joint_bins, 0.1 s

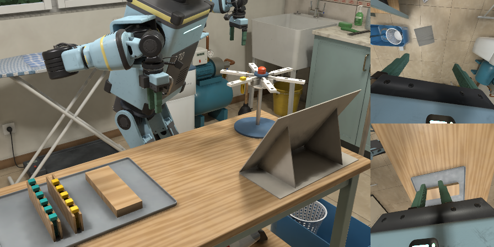R joints 116 112 -81 134 -81 102 -38, 235 -483 255, 1 0 -100, 87 -50 1, 30. L joints 112 129 -80 132 -83 99 -126, 162 539 239, 0 0 -100, -77 64 0, 110. Torso joints 459. Base. Camera 856 -1549 770, -39 82 -42, 90 43 0

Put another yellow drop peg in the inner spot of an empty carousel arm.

125 142 124 121 123 124 107 70 128 128 128 128 128 128 128 255 128 128 128 128
